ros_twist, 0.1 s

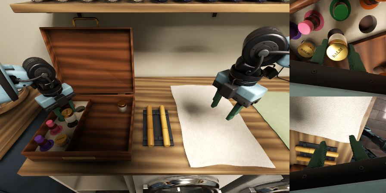R 421 -258 197, 0 0 -100, -90 -43 0, 50. L 492 332 97, 0 -1 -100, 83 -56 0, 43. Base. Head 0 42. Camera 147 0 505, 74 0 -67, 0 -100 0

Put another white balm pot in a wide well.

right_twist: {linear: {x: 0.000, y: 0.000, z: 0.000}, angular: {x: 0.00, y: 0.00, z: 0.00}}
right_gripper: {position: 0.050}
left_twist: {linear: {x: 0.000, y: 0.002, z: -0.023}, angular: {x: 0.00, y: 0.00, z: 0.00}}
left_gripper: {position: 0.033}
cmd_vel: {linear: {x: 0.000, y: 0.000}, angular: {z: 0.00}}
head: {pan: 0.00, tilt: 0.00}
